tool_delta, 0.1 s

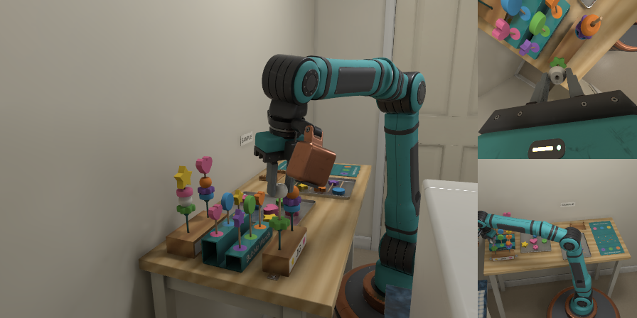R 79 222 660, -7 98 16, 91 0 42, 32. Camera 413, -1 23 97, 100 4 0

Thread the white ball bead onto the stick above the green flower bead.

R494500542500500500498
